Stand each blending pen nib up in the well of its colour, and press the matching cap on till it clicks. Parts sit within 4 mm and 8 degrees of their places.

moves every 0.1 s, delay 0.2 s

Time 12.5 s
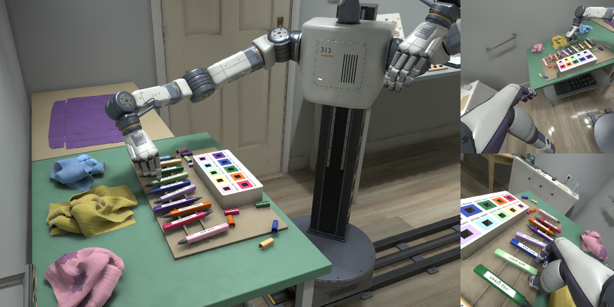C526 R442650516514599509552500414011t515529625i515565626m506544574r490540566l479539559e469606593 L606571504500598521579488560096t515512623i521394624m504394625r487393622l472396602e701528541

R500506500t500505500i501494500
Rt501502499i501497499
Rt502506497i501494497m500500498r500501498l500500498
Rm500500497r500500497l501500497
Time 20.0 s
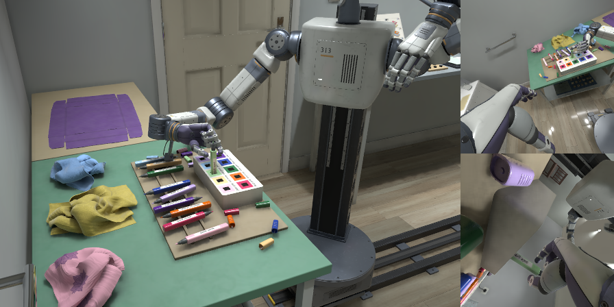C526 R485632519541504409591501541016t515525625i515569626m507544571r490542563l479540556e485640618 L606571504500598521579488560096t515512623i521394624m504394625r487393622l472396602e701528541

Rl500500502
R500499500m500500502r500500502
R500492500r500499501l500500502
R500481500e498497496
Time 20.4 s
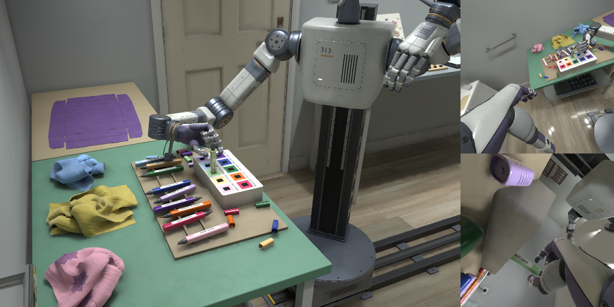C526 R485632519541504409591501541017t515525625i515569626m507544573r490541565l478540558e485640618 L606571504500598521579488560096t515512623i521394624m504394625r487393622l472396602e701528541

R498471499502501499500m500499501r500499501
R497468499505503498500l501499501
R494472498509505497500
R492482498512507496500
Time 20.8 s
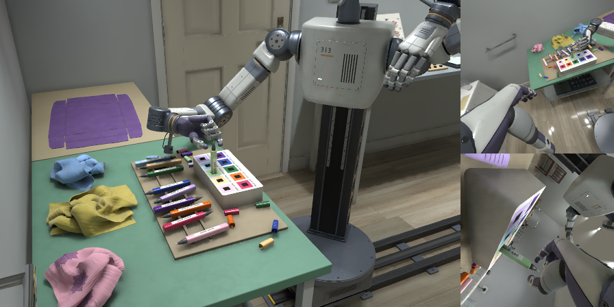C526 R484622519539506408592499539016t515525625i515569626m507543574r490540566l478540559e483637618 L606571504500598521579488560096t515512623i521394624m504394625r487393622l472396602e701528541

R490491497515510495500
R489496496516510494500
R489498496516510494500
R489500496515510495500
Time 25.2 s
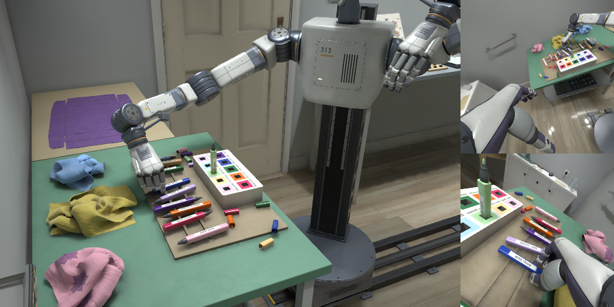C526 R447654506514599509548501412004t515531624i516558625m507543572r490540564l479539558e473605586 L606571504500598521579488560096t515512623i521394624m504394625r487393622l472396602e701528541

R504482503496497501500m500500497
R508476507492495503500m500500497r500500497l500500498
R512475510488492504500m500500497r500500497l500500498e491515532
R515474512486490504500
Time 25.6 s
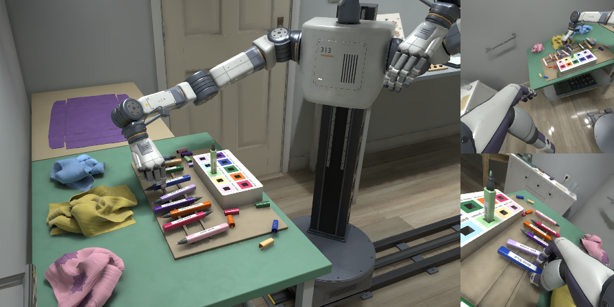C526 R448648507512599504552497415004t515532624i516558626m507543568r490540561l479540555e471607592 L606571504500598521579488560096t515512623i521394624m504394625r487393622l472396602e701528541

R516475512485489504500m500500497r500501498
R516477511485489505500m500501498l500501499
R516479511484489505500
R516482512484489504500
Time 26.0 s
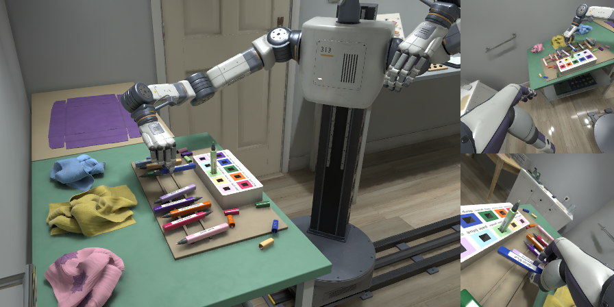C526 R454638511506599484565484426004t515532624i516558626m507544565r490540558l479540553e468612605 L606571504500598521579488560096t515512623i521394624m504394625r487393622l472396602e702527541

R515485512485489504500r499502499
R515487512485488505500
R515489512485488505500
R515492512485489504500
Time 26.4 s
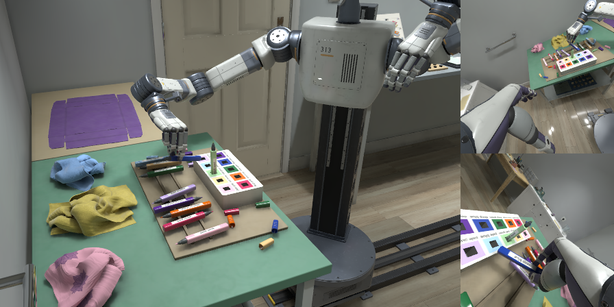C526 R461631515503593463577474442005t515532624i516558626m507544565r490542557l478541552e467615616 L606571504500598521579488560096t515512623i521394624m504394625r487393622l472396602e702527541

R515493512485489504500
R515493512484489505500
R515493511485489505500
R515494511485489505500
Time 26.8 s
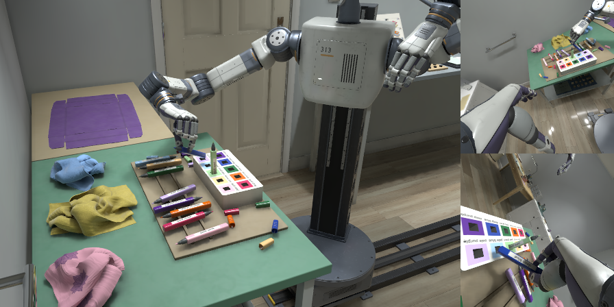C526 R467627519504583444587470461005t515532624i516558626m507544565r490542557l478541552e468618625 L606571504500598521579488560096t515512623i521394624m504394625r487393622l472396602e702527541

R514494511485489505500
R514495511485489505500e508514510
R514495511485488505500
R515496511485488505500
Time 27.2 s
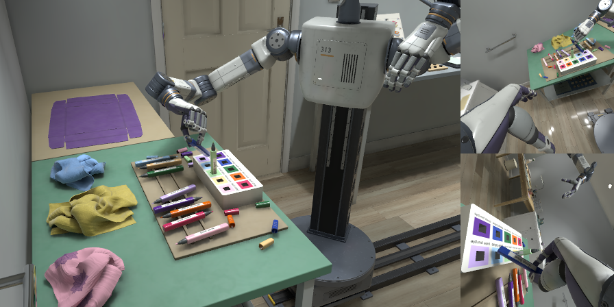C526 R473624523508569428594470482005t515532624i516558626m507544565r490542557l478541552e470623631 L606571504500598521579488560096t515512623i521394624m504394625r487393622l472396602e701528541

R514496510484489505500
R514497510485489504500
R514498511485489504500
R514498510485489505500
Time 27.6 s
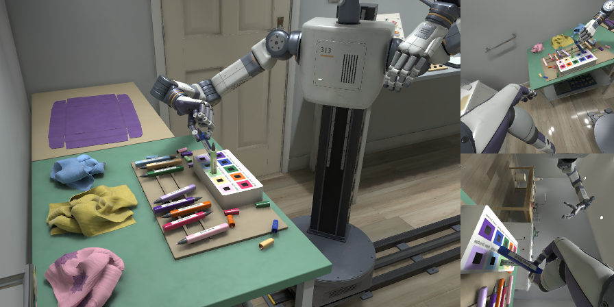C526 R479622527516553417597476504005t515532624i516558626m507544565r490542557l478541552e474628634 L606571504500598521579488560096t515512623i521394624m504394625r487393622l472396602e701528541

R514499510485488505500
R514500510485488505500
R514501510484489505500
R514502509485490505500
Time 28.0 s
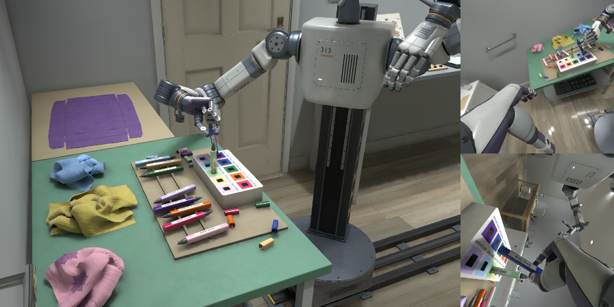C526 R486620531527535411596486524005t515532624i516558626m507544565r490542557l478541552e478632635 L606571504500598521579488560096t515512623i521394624m504394625r487393622l472396602e701528541

R513504508486490505500
R509507506490492504500
R506510504493494502500
R503507502
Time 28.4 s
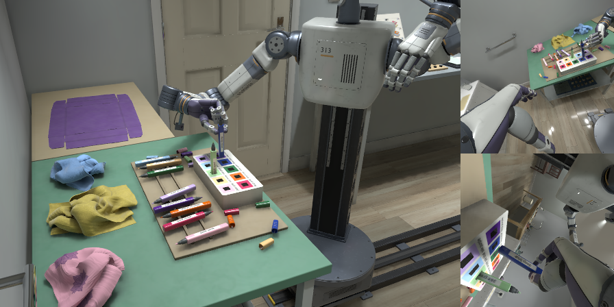C526 R491622535538520409592498538005t515532624i516558626m507544565r490542557l478541552e482637636 L606571504500598521579488560096t515512623i521394624m504394625r487393622l472396602e701528541

hold
hold
R501501501496500499500
R503502501492500498500e512511501
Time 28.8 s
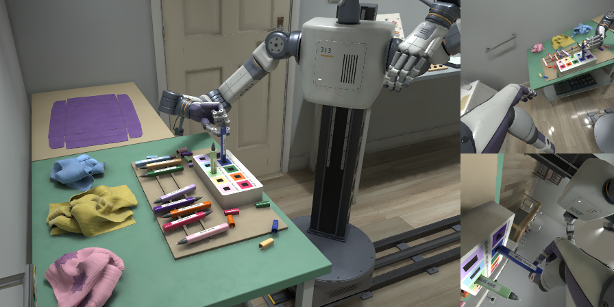C526 R492623535540517410591500540005t515532624i516558626m507544565r490542557l478541552e483638636 L606571504500598521579488560096t515512623i521394624m504394625r487393622l472396602e701528541

R503504501
R501504500497501500500
R500506500
R500507500500500500500
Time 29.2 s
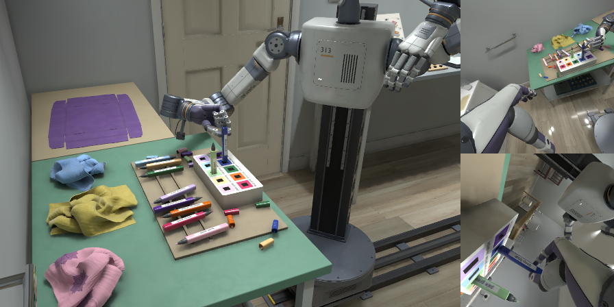C526 R493624536540510409592501540005t515532624i516558626m507544565r490542557l478541552e486641636 L606571504500598521579488560096t515512623i521394624m504394625r487393622l472396602e701528541

R500505500
hold
hold
R500512500
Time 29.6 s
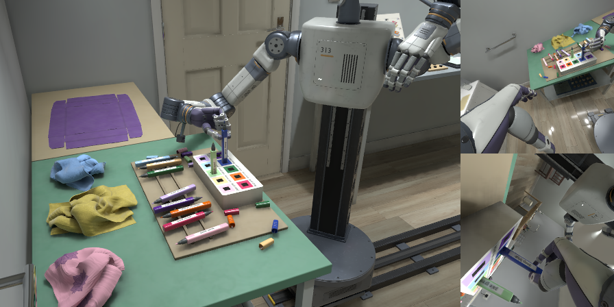C526 R493626536540510409592501540005t515532624i516558626m507544565r490542557l478541552e486641636 L606571504500598521579488560096t515512623i521394624m504394625r487393622l472396602e701528541

R500522500
R500523500
R500517500
R500509500
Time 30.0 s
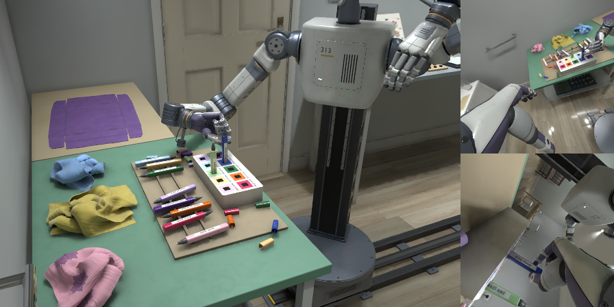C526 R493633536540509409592501540005t515532624i516558626m507544565r490542557l478541552e488642637 L606571504500598521579488560096t515512623i521394624m504394625r487393622l472396602e701528541

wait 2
R500501500t501504499i501496499
Rt499500500i500499500
Rt500498500i500502500
R500501500t500496500i499504500
Rt501492500i499511499m500500502r500500502l500500502
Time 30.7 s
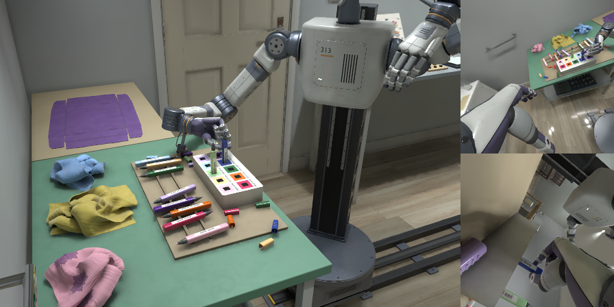C526 R493635536540510409592502540006t514530624i516559626m507544565r490542557l478541552e489643637 L606571504500598521579488560096t515512623i521394624m504394625r487393622l472396602e701528541

Rm500501504r500500503l500499504
Rt500498500i500506499m499501504r500500504
Rt500501500i500501500m499499506r500498506l500500503
Rl500500502
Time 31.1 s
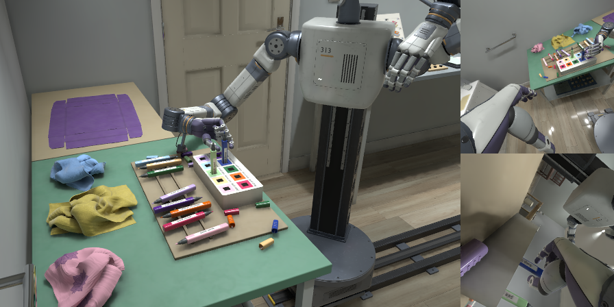C526 R493635536540510409592501540019t515523624i515569625m507545568r490542560l478540556e489643637 L606571504500598521579488560096t515512623i521394624m504394625r487393622l472396602e701528541

R500499500m500499504
R500492500i500499500r500500502l501500501
R500479500m500500502l501500501e496497497
R500465500e492494496
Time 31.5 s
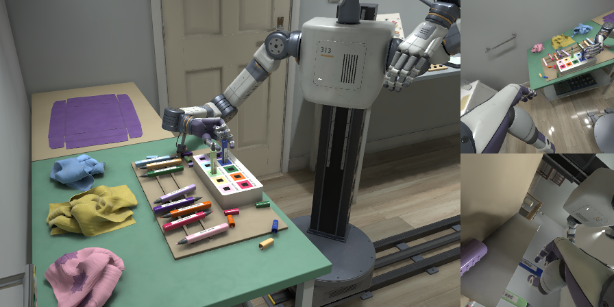C526 R493634536540510409592501540016t515525624i515569625m506543573r490540565l478540558e488643637 L606571504500598521579488560096t515512623i521394624m504394625r487393622l472396602e701528541

R500454500l500499501e487489494
R500449500e484486493
R500448500e483485491
R500452500l501500501e484485490
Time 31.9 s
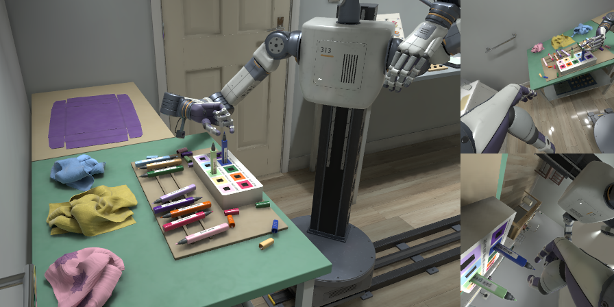C526 R493617536540510409592502540016t515525624i515569625m506543574r490540566l478539559e484639635 L606571504500598521579488560096t515512623i521394624m504394625r487393622l472396602e701528541

R500458500e486486491
R500470500e491490493
R500486500
hold
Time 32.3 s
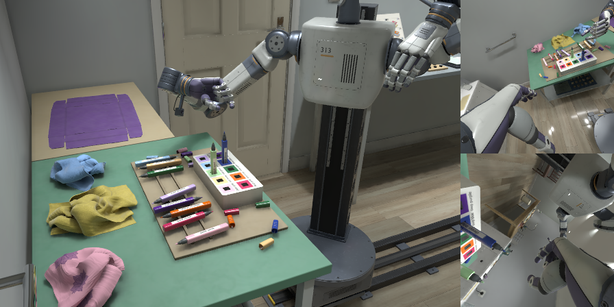C526 R493600536540510409592502540016t515525624i515569625m506543574r490540566l479539560e478633631 L606571504500598521579488560096t515512623i521394624m504394625r487393622l472396602e701528541

hold
hold
hold
R500500500
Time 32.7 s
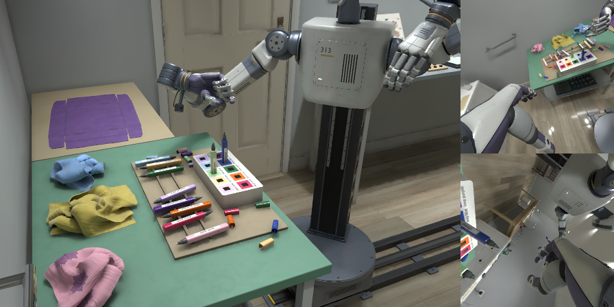C526 R493599536540510409592501540016t515525624i515569625m506543574r490540566l479539560e478633631 L606571504500598521579488560096t515512623i521394624m504394625r487393622l472396602e701528541

R502497498499500498500
R505492495497499496500e499500497
R508487491494498493500e498498495
R510481487492498490500e498498492
R512476484490498487500e499498488
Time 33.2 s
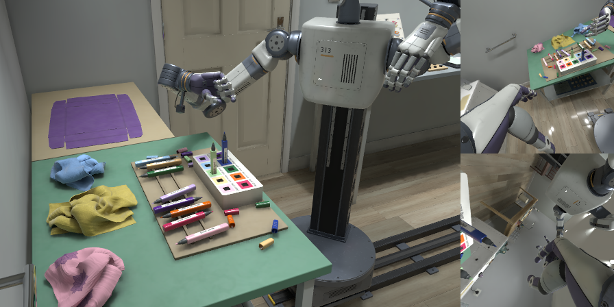C526 R495596534541504409591498541016t515525624i515569625m506543574r490540566l479539560e477633630 L606571504500598521579488560096t515512623i521394624m504394625r487393622l472396602e701528541

R513471481489498484500e498498486
R512467477489498482500e498497483
R510465474490499479500e498496481
R508464470492501476500e498495480
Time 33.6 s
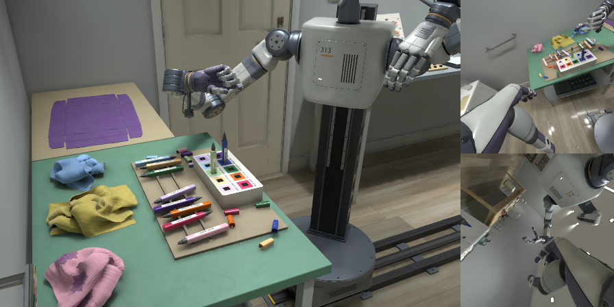C526 R500583526543482411588485545016t515525624i515569625m506543574r490540566l479539560e477632624 L606571504500598521579488560096t515512623i521394624m504394625r487393622l472396602e701528541

R505467466495503474500e498495479
R501471460498505473500e498494477
R499478455503506473500e498492476
R498487448508507474500e498490475
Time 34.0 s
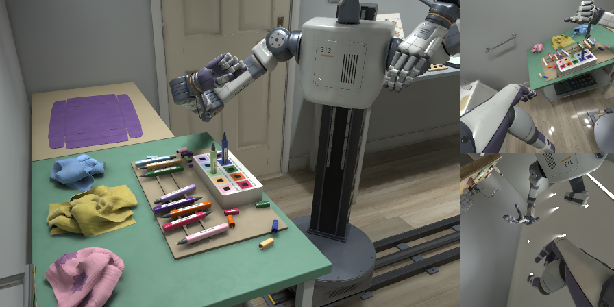C526 R502569512530462412579459545016t515525624i515569625m506543574r490540566l479539560e476629615 L606571504500598521579488560096t515512623i521394624m504394625r487393622l472396602e701528541

R499499443513508476500e498488474
R501510439518510480500e499487474
R505519436522512485500e500485472
R510526436525514491500e502484469
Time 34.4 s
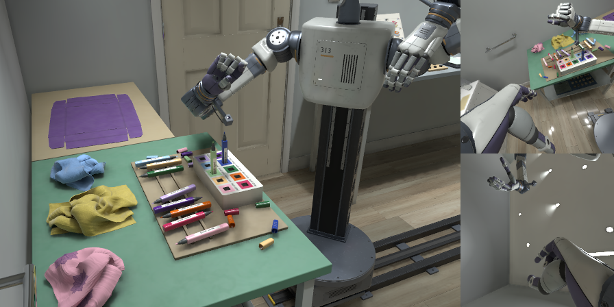C526 R500567489508471404564428527016t515525624i515569625m506543574r490540566l479539560e475624604 L606571504500598521579488560096t515512623i521394624m504394625r487393622l472396602e701528541

R517534439528513498500e504483467
R526541447530509504500e505481468
R532547457532505510500e505479469
R539552468533500514500e505477470
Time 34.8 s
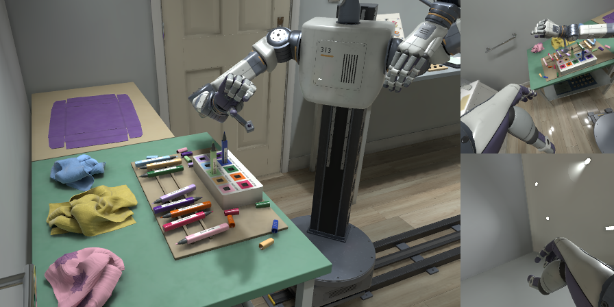C526 R506582464490508401561422487016t515525624i515569625m506543574r490540566l479539560e476617591 L606571504500598521579488560096t515512623i521394624m504394625r487393622l472396602e701527541

R541554480532496517500e506477472
R541552492531492519500e506476475
R538547502528488520500e506475477
R532543510526486521500e505475480
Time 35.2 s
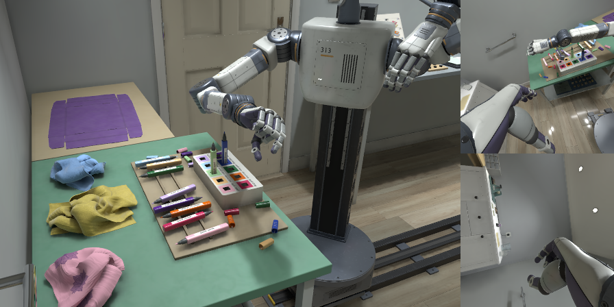C526 R522605455487548413578451461016t515525624i515569625m506543574r490540566l479539560e478608580 L606571504500598521579488560096t515512623i521394624m504394625r487393622l472396602e701528541

R521539513523486521500e505477483
R508534514519487521500e504480487
R498529512515488521500e504482489
R492523511512489519500e503484491
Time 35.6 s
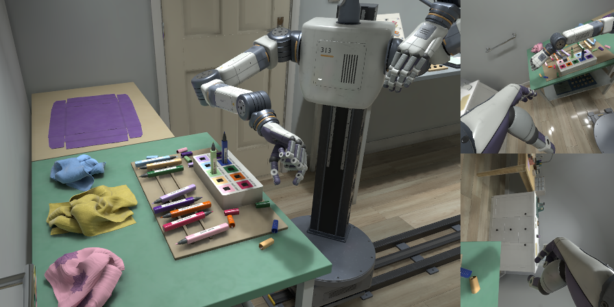C526 R531622460483569430594489467016t515525624i515569625m506543574r490540566l479539560e480598573 L606571504500598521579488560096t515512623i521394624m504394625r487393622l472396602e701528541

R490517509510491515500
R491512507508493512500
R494508505506495508500
R497505503504497505500
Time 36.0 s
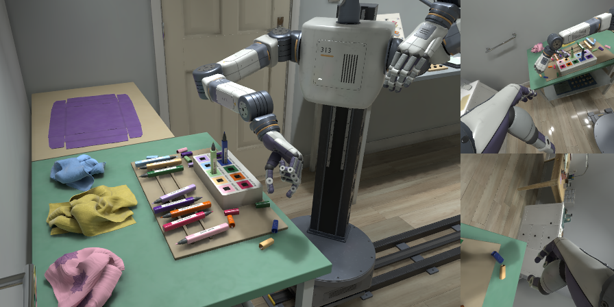C526 R527630464476574438597515480016t515525624i515569625m506543574r490540566l479539560e481593570 L606571504500598521579488560096t515512623i521394624m504394625r487393622l472396602e701528541

hold
hold
hold
R500509500
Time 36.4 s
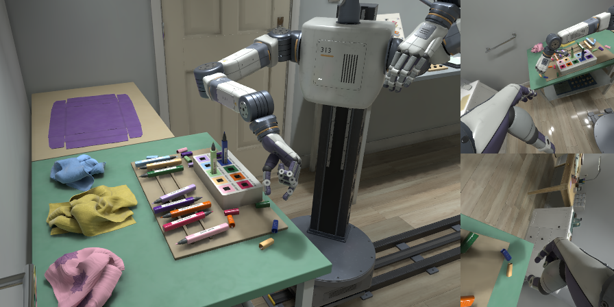C526 R526632465474575440597520484016t515525624i515569625m506543574r490540566l479539560e482593569 L606571504500598521579488560096t515512623i521394624m504394625r487393622l472396602e701528541

R500521500
R500533500
R499538500499500499500
R499535500e502515503
R500527501
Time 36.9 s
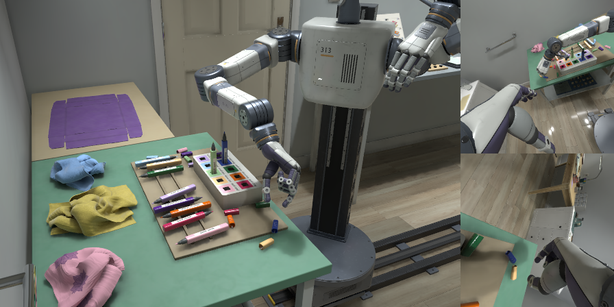C526 R526641465474575440597520484016t515525624i515569625m506543574r490540566l479539560e483599570 L606571504500598521579488560096t515512623i521394624m504394625r487393622l472396602e701528541

R500514500
R500506500
hold
hold
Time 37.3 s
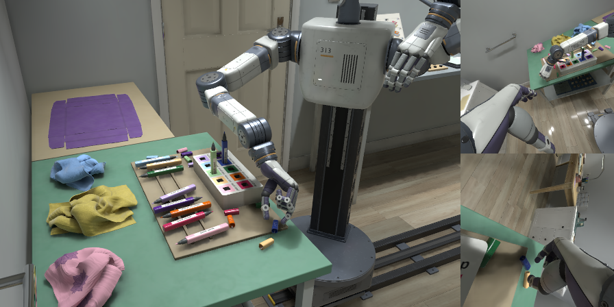C526 R526651465475575439597519483016t515525624i515569625m506543574r490540566l479539560e484602570 L606571504500598521579488560096t515512623i521394624m504394625r487393622l472396602e701528541

hold
R501507500503501500500t500505500i500495500
R501514499505501500500
R501516499t500505500i500495500
R500512500t500504500i500494500
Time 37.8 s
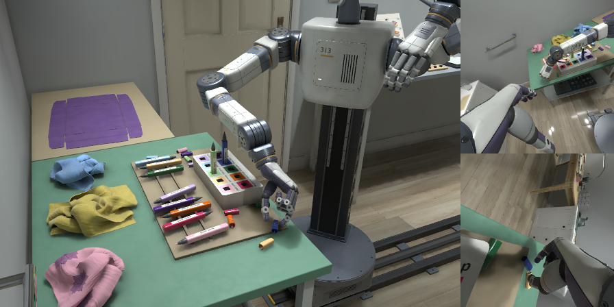C526 R527653465474577442597520483011t515528624i515566626m506543574r490540566l479539560e485602569 L606571504500598521579488560096t515512623i521394624m504394625r487393622l472396602e701528541

R500506500t500504500i501494500
Rt500504500i501494500
R500500500t500502500i500499500
Rt500504499i500495498m500500499r500500499l500500499
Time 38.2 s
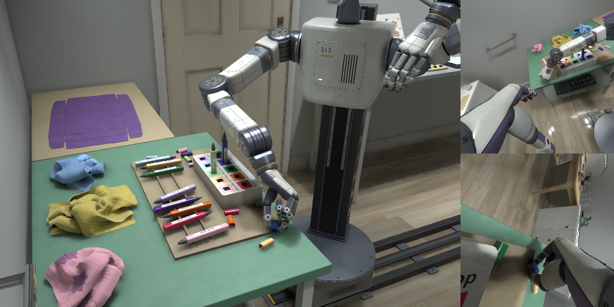C526 R527657465474578442597520483005t515532625i516561626m506543574r490540566l479539560e486604569 L606571504500598521579488560096t515512623i521394624m504394625r487393622l472396602e701528541

Rt501505498i501493497m500500497r500500497l500500497
R499499501t500507498i501492498
R498492503502501499500t501507498m500500497r500500497l501500497
R497485506504503497500i501494499m500500497r500500497l501501498
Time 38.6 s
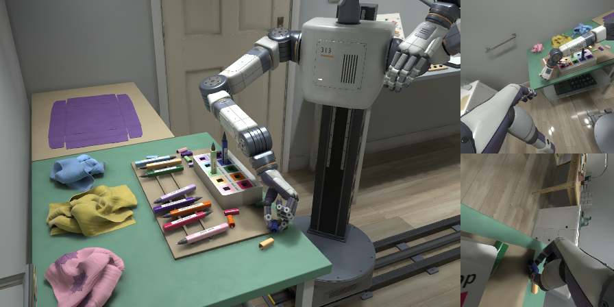C526 R526657465474578443597520484004t515532624i516559625m506544572r490540564l479539557e486604569 L606571504500598521579488560096t515512623i521394624m504394625r487393622l472396602e701528541

R493480511506505494500m500500497l501501498
R490480517509507491500m500500497r500500497l500501498
R487482521511509489500
R487484523512510488500i501493498m500500498r500501498
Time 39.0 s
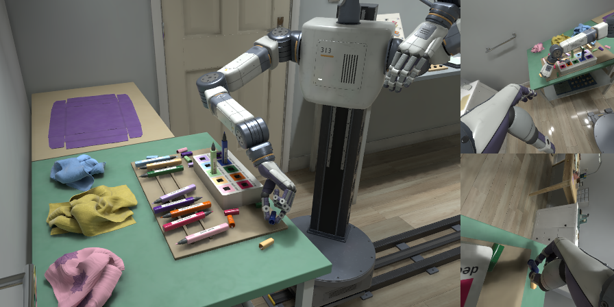C526 R524650470477584451597514479003t515533624i516559626m506544569r490540561l479540555e482601571 L606571504500598521579488560096t515512623i521394624m504394625r487393622l472396602e701528541

R486484523513510488500
R486484522513509488500
R486484522513509488500e488492513
R486485522512509488500e487491515
